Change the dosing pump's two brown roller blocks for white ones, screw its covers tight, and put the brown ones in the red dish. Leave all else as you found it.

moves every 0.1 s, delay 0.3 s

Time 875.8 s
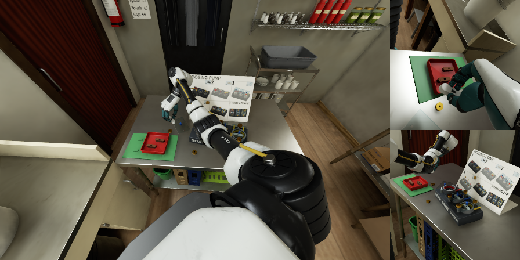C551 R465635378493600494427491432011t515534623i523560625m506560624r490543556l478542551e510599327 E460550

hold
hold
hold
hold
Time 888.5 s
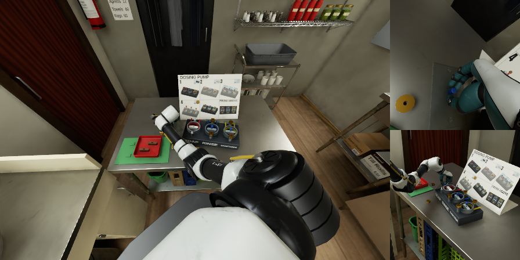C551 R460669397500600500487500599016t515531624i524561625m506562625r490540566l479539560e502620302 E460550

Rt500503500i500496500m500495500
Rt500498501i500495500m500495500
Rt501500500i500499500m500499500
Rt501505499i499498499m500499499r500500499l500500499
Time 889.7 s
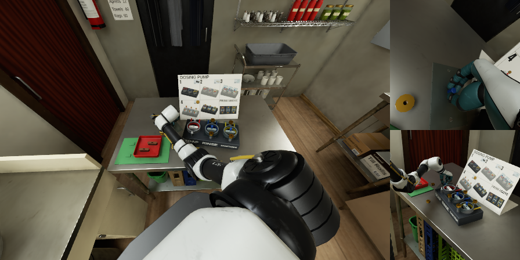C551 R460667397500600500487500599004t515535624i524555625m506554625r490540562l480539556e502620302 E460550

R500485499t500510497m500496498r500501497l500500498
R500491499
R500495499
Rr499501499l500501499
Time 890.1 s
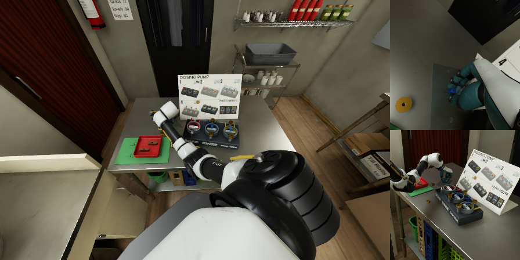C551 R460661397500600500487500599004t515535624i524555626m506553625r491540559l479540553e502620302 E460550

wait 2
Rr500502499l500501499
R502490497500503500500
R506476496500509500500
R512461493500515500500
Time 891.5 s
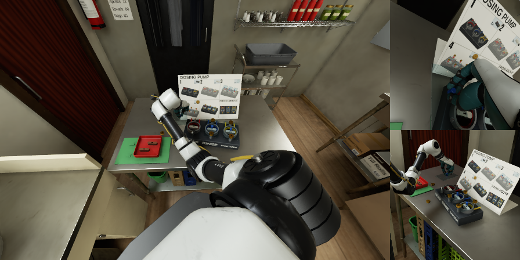C551 R479638388499600500535500594004t515535624i524555626m506553625r490543556l478542551e505622301 E460550

R523503489499510500500
R514505493499506499500
R506506496
R501505498
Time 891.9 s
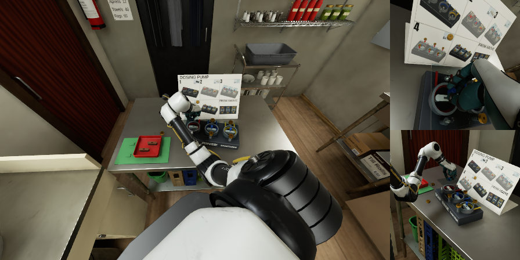C551 R494639382499600500556500583004t515535624i524555626m506553625r490543556l478542551e514626298 E460550

R499502498500500500500
hold
hold
R500498499
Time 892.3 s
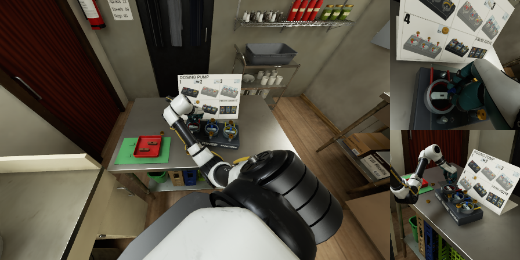C551 R497642381500600500558500581004t515535624i524555626m506553625r490543556l478542551e518628297 E460550

hold
R500498499501501500500
R500499498
R499501498
R499502498
R500503499
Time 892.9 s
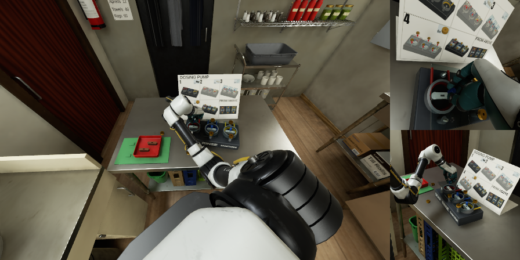C551 R497642380500600500559500581004t515535624i524555626m506553625r490543556l478542551e518628297 E460550

R500503499
R500503499
R500503498
R500502498
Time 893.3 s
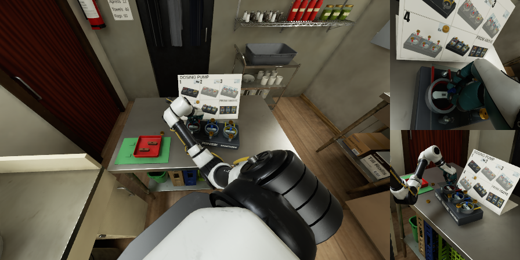C551 R497644380500600500559500581004t515535624i524555626m506553625r490543556l478542551e518628296 E460550

R500501499
hold
hold
Ri498493497
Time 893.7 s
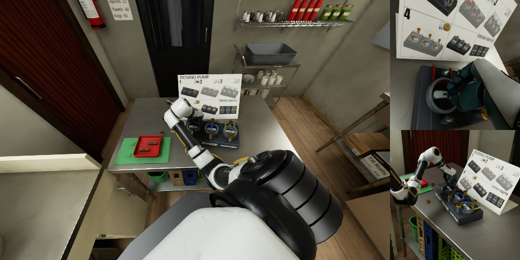C551 R497645380500600500559500581004t515535624i524555626m506553625r490543556l478542551e518629295 E460550

hold
R499499498
R499502498
R500504499
R500504499
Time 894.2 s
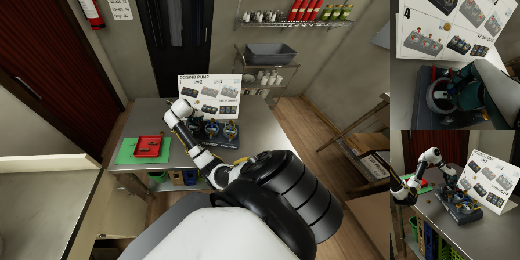C551 R497646380500600500559500581004t515535624i524554626m506553625r490543556l478542551e518629296 E460550

R500502499
hold
hold
hold
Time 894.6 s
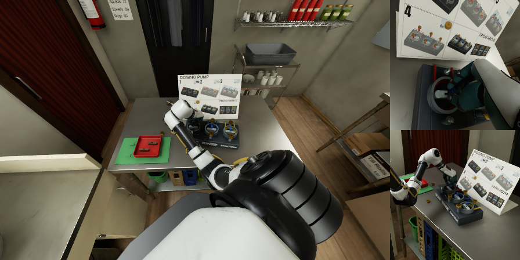C551 R497647380500600500559500581004t515535624i524554625m506553625r490543556l478542551e518629295 E460550

Rt500505499i499497499m500498499
Rt501500500i500499500m500499500
Rt500498500i500502500m500502500
R499497498t500496500i500504500m500505500
R499487498t500490500i500513500m500514500r500499502l500499501
R499476496500498500500t500483500i501520499m500523499r500497503l501497503
R496474482500487500500t500488500i500517500m500518500r500498506l500498505
R493480465500474500500i500509500m500509500r500499504
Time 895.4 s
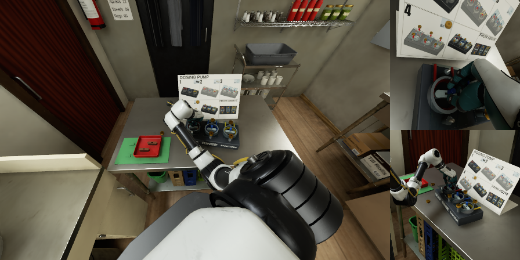C551 R497648380500600500559500581008t515533624i524556626m506555625r490543556l478542551e518629295 E460550

R491489452500465500500i499502500r500500503l500500503
R489496447500460500500r500501504l500501503
R489506446500456500500
R489515451500454500500m501500500r500500502l501500502
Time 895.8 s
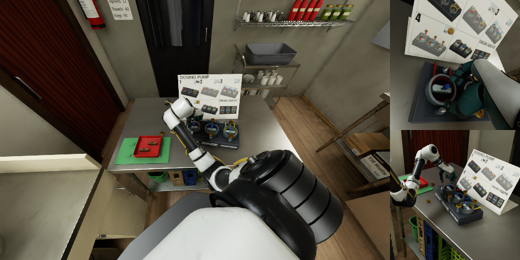C551 R495639373500600500544500590042t514518624i524575625m506576625r490540561l478539555e520631291 E460550

R492528463500456500500r500500502
R494536476500460500500r500499501
R497536486499468500500l500500501
R497530492499476501500
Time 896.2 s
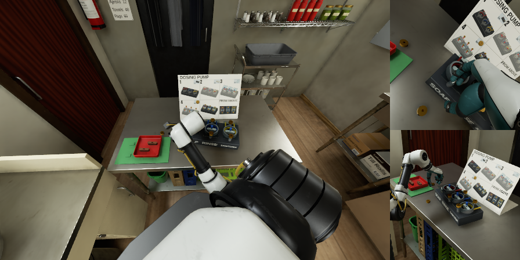C551 R491641353500600501485499599042t514518624i524575625m506576625r490541565l478540558e530637273 E460550

R497523494499483501500l500500501
R498516496500488500500
R498508497500493500500
hold
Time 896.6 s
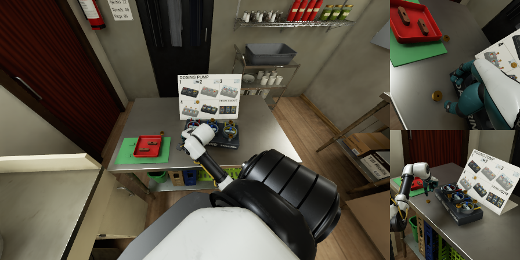C551 R489655346500600501441500581042t514518624i524575625m507576625r490540566l479539559e549635267 E460550

hold
hold
hold
R499500500
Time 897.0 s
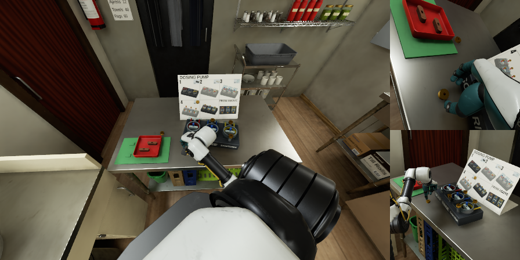C551 R489659345500600501432500573042t514518624i524575625m507576625r490540566l479539560e553634268 E460550

hold
R498500500
hold
R499499500
hold
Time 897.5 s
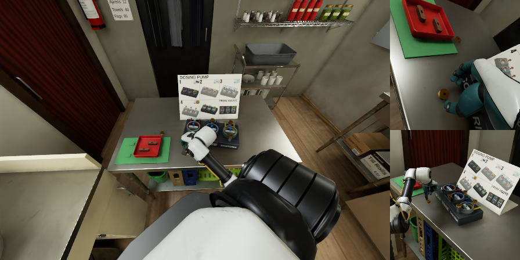C551 R489660345500600501432500573042t514518624i524575625m507576625r490540566l479539560e553634268 E460550

R499500500
R499508499
R500516499499500500500
R500519499
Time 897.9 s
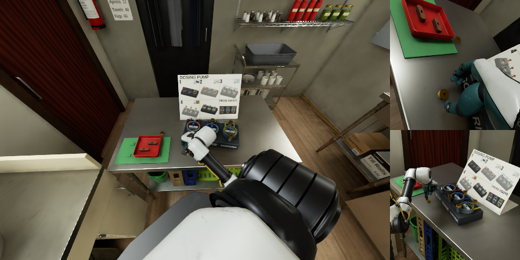C551 R489660345500600501432500573042t514518624i524575625m507576625r490540566l479539560e553634268 E460550

R499517500
R499513500
R499509500
R499504499
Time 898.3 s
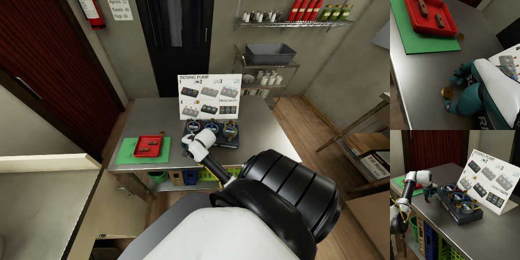C551 R489665345500600500432500573042t514518624i524575625m507576625r490540566l479539560e553634266 E460550

hold
hold
hold
R499499500
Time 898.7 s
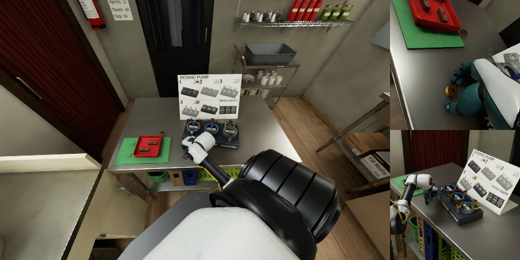C551 R489670345500600500432500573042t514518624i524575625m507576625r490540566l479539560e552634265 E460550

Rt501506500i500495500m500494500
Rt501512500i500489500m500488500
Rt500512500i500489500m500488500
Rt500508500i500492500
Rt500505499i500498500m499498499l500500499
Rt501512496i499495498m499496497r500500497l500500497
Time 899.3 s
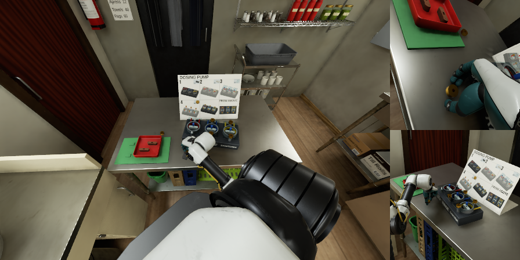C551 R489670345500600500432500573032t515523624i524571625m507570625r490540566l479539560e552634264 E460550

Rt502520493i499492497m499492496l501500497
Ri499490497r500500497
R499498500t502518494i498488497m500491497r500500497l501501498
R499494500l500500498
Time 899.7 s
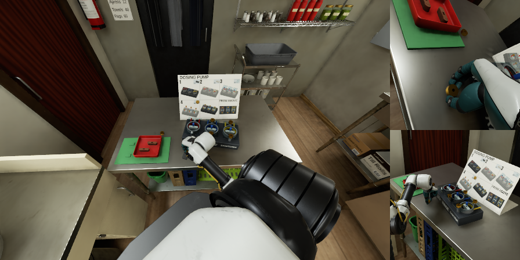C551 R489670345500600500432500573020t515530624i524565626m506564625r490540565l479539559e552634265 E460550

R499489500r500500497l500500498
R499486499r500500497l500500498
R499486499
R499486500r500501497l500501498
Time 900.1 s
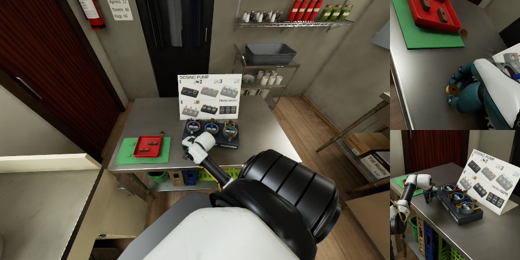C551 R489669345500600500432500573017t515531624i523565625m506563624r490540561l479540555e552634265 E460550

R499489500
R499493500
R499497499r499501499l500501499
hold
